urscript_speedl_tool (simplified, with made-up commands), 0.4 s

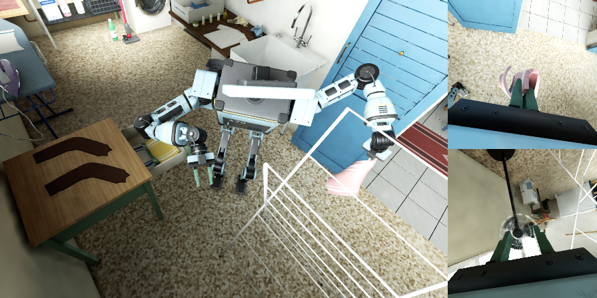R 3 838 426, 22 43 -87, 97 0 25, 44. L 856 871 631, 41 90 14, 55 -13 -82, 4. Base. Camera 1806, 8 81 59, 100 -10 0

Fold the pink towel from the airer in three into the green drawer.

right: speedl(in_tool([0.000, 0.000, 0.000, 0.00, 0.00, 0.00]), a=5)
right: rq_move(152)
left: speedl(in_tool([0.053, 0.033, 0.024, -0.31, 0.58, 0.27]), a=5)
left: rq_move(248)
set_base([0.000, 0.000, 0.000])
